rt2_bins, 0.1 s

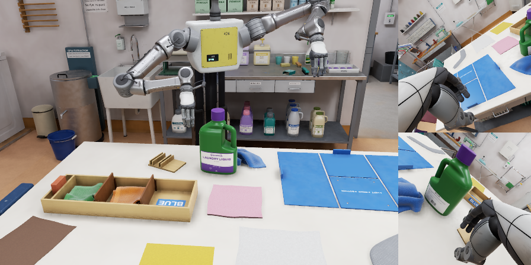R 475 -271 163, 2 -1 -100, 96 -27 3, 42, tips 14 22 134, 25 80 135, 6 80 136, -11 80 131. L 546 343 362, 0 0 -100, -97 26 0, 31, tips 15 -27 134, 25 -74 135, 7 -74 135, -11 -74 131. Base. Camera 1919 -615 746, -89 24 -40, 27 96 -4

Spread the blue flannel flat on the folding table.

0 130 147 129 129 127 130 153 128 128 128 128 128 128 128 128 128 128 128 128 128 128 128 128 128 128 180 128 128 128 128 128 128 128 128 128 128 128 128 128 128 128
